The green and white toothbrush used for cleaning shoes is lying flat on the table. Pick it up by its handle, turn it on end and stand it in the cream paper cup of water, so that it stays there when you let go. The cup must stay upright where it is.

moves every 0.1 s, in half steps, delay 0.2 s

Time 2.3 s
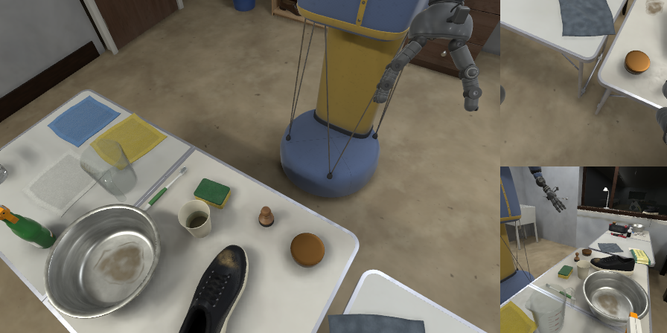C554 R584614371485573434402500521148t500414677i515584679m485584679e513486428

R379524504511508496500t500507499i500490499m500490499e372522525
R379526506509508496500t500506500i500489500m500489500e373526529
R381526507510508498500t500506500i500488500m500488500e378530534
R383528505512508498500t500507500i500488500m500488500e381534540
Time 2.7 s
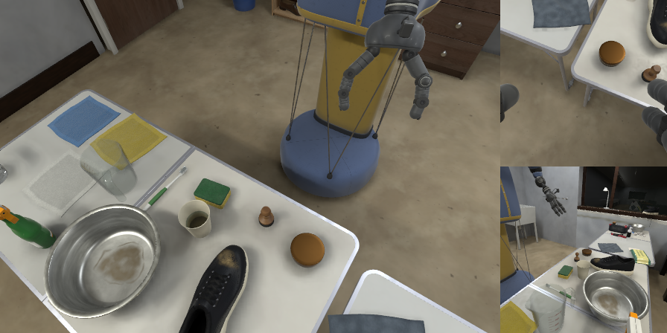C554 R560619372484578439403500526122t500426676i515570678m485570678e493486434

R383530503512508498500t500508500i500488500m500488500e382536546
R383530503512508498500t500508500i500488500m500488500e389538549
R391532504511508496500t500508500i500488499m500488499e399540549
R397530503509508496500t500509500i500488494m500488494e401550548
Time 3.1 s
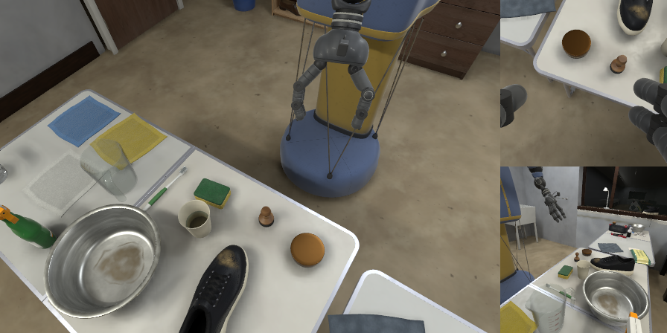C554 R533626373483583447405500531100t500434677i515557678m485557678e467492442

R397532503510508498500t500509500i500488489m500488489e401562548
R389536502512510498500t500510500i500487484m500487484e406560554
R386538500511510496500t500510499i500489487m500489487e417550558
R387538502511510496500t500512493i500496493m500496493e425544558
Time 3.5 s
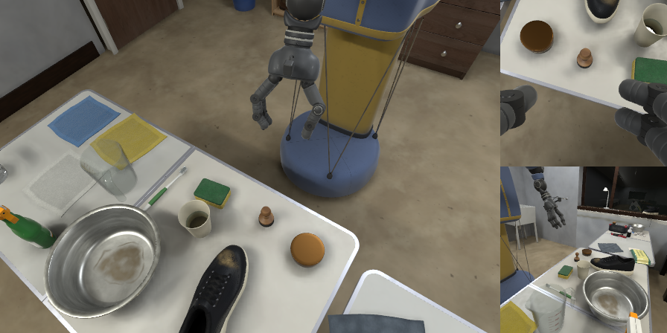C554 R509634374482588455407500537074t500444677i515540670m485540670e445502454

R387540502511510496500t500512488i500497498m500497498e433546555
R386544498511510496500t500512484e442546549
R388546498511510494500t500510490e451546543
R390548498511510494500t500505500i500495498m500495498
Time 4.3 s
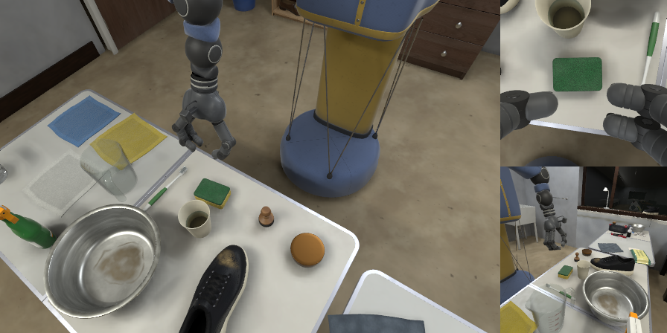C554 R458656373486596474413501550043t500464664i515529660m485529660e419522475

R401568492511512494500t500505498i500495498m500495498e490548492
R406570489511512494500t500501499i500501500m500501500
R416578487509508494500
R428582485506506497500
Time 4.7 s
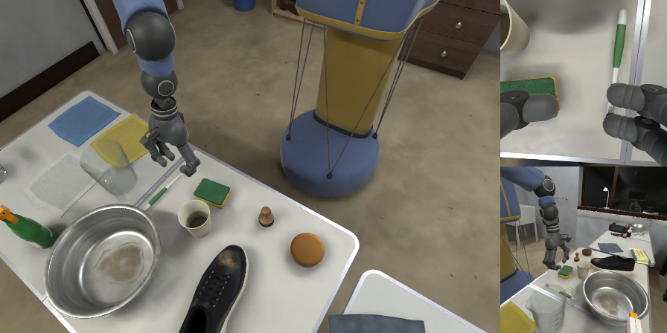C554 R436671372490598484418501557038t500468659i515528659m485528659e415532476

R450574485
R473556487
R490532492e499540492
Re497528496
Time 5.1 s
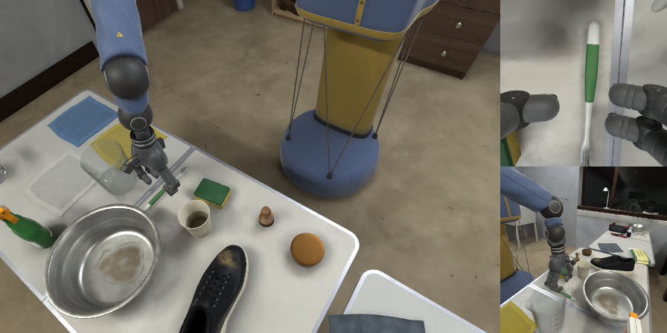C554 R421688369493599489420501560041t500467658i515531660m485531660e414545472

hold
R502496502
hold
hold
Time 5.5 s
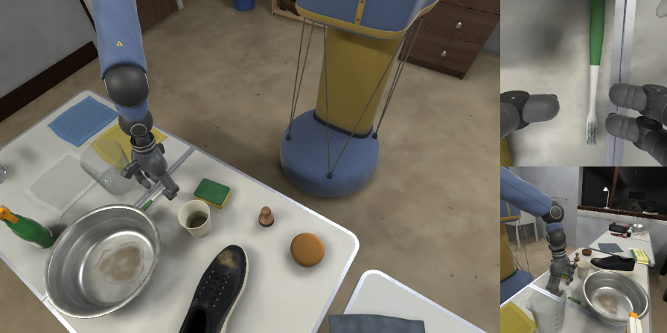C554 R420691368492599488420500560041t500467658i515531660m485531660e414549471

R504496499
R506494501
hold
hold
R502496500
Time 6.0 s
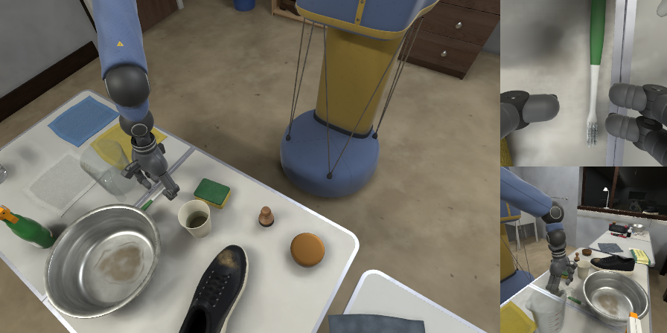C554 R421691368492599488420500560041t500467658i515531660m485531660e414549471

hold
R500496498500500502500t500506500i500495500m500495500
R497496492496504511500
R493496483489506518500i500495500m500495500e499524496
R488498478486506525500t500503500i500495500m500495500e496536501
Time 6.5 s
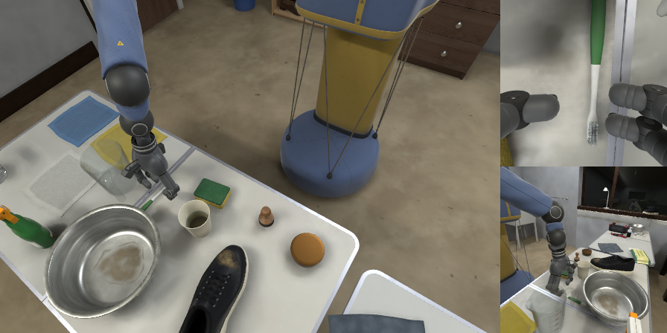C554 R420690368491599488420500560040t500468658i515530660m485530660e414549471

R480500477487508527500
R477500474487508527500t500502500
R479502475486508525500t500499500
R481504483487506521500t500502499i500497499m500497499
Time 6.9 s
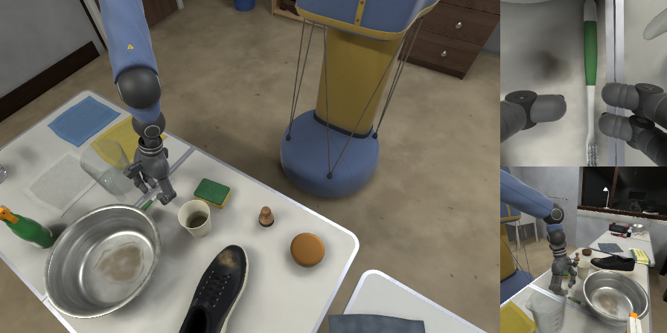C554 R417691363475595481424493565028t500474659i515524660m485524660e414553470

R484502489492504514500t500499500i500500501m500500501
R493500495t500503499i500497499m500497499
R500498498498500502500t500501500i500501500m500501500
hold
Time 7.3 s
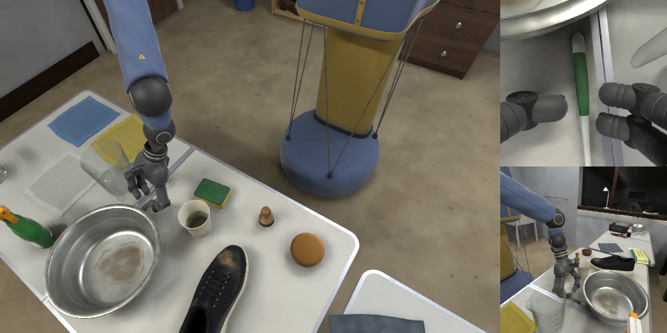C554 R411692359461589475429487569025t500475658i515522660m485522660e416555466

hold
R502498502
R500502500
R500506500
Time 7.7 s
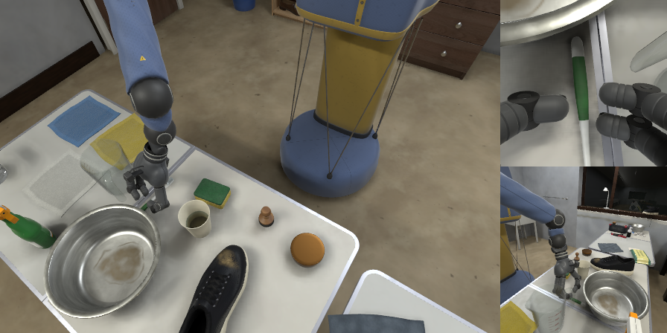C554 R411692359460588475429487569024t500476658i515523660m485523660e416555466

R500508500
R498508500
R500506500498500502500
R500506500
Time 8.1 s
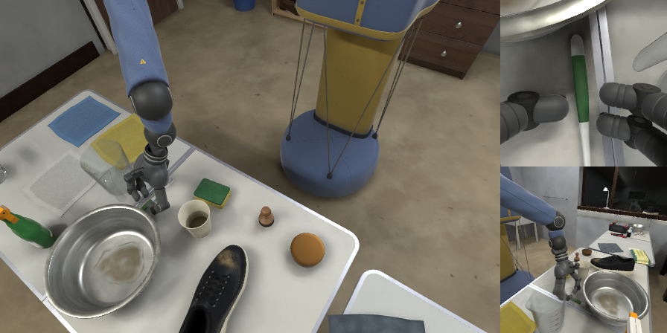C554 R411694359460588475429487569024t500476658i515523660m485523660e416556466

R502508500
R502508500
R502508500e498522502
R502508502e494530503
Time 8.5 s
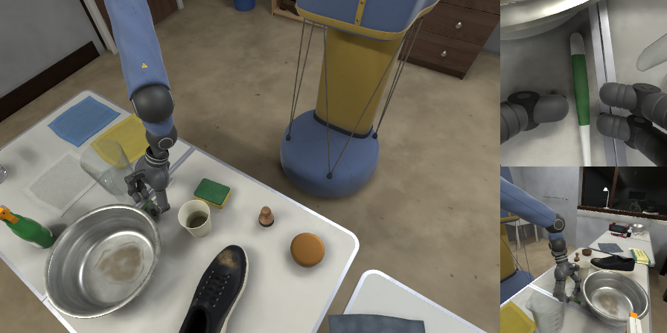C554 R410696358459588474429487569024t500476658i515523660m485523660e417558466

R502510502e495532505
R502496502m500500501e502502498
Rm500500502
hold
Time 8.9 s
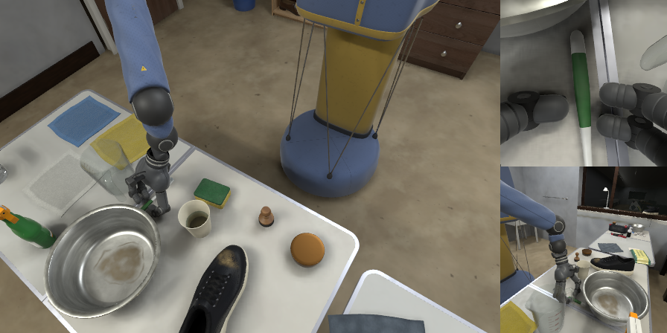C554 R410698358459588475429487569024t500476658i515523660m485522658e416561466

hold
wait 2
R504498499500500500500t500505501i500495501m500496501
hold
Ri500495500m500495500
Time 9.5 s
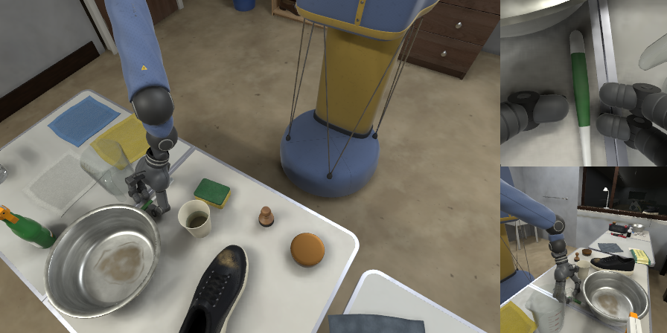C554 R410697359459588475429487569024t500476658i515523660m485522660e416560466

Rt500504500i500494500m500495501
Ri500494500m500495501
Rt500503500i500495500m500495501
Rt500504499i500494499m500495500
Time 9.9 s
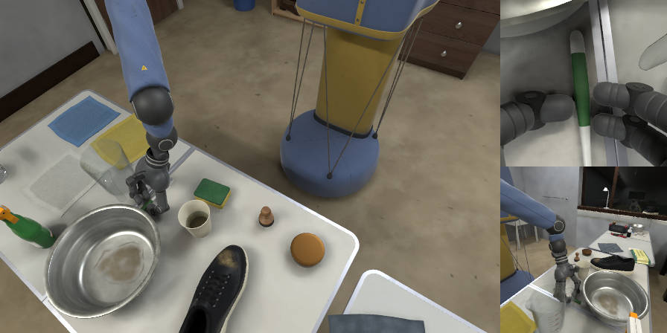C554 R410697359459588475429487569013t500481659i515516660m485518660e416560466

Ri500494499m500495500
Rt500501500i500495500m500495501
Rt500498500i500496500m500499501
Rt500501499i500500499m500499500
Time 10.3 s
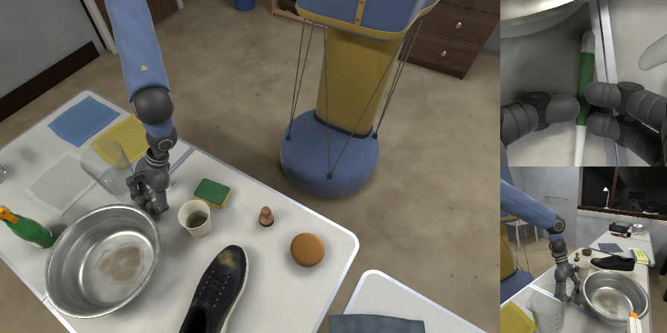C554 R410697359459588475429487569004t500485659i515509660m485514659e416560466

Rt500504497i500499498m500498498
Rt500507497i500497498m500495498
hold
hold
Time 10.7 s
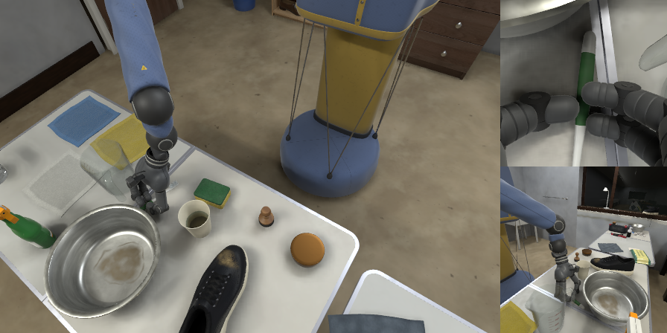C554 R410697358459588475429487569003t500485658i515507659m485513659e416560466

R502498502
Rt500506497
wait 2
R507494507
R512486512
